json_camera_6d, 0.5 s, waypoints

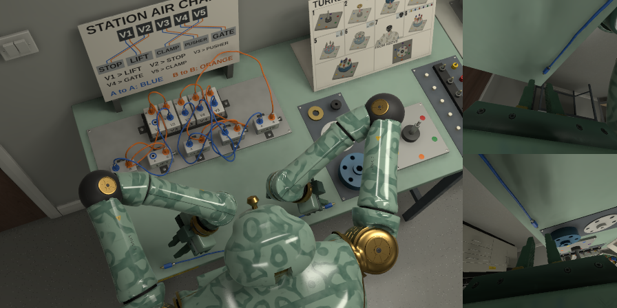R 249 119 1472, 57 20 80, -21 -90 37, 22. L -144 248 1397, -57 57 60, 48 82 -33, 22. Base. Camera 1461, 3 -39 -92
{"right": {"position": [0.249, 0.119, 1.472], "rotation": [-0.794, 0.378, 0.476, -0.206, -0.904, 0.374], "gripper": 0.022}, "left": {"position": [-0.144, 0.248, 1.397], "rotation": [0.672, -0.100, 0.733, 0.478, 0.815, -0.327], "gripper": 0.022}, "base": [0.000, 0.000, 0.000]}

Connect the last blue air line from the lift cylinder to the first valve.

{"right": {"position": [0.260, 0.141, 1.489], "rotation": [-0.667, 0.497, 0.555, -0.341, -0.866, 0.366], "gripper": 0.022}, "left": {"position": [-0.151, 0.285, 1.411], "rotation": [0.612, 0.055, 0.789, 0.385, 0.851, -0.358], "gripper": 0.022}, "base": [0.000, 0.000, 0.000]}
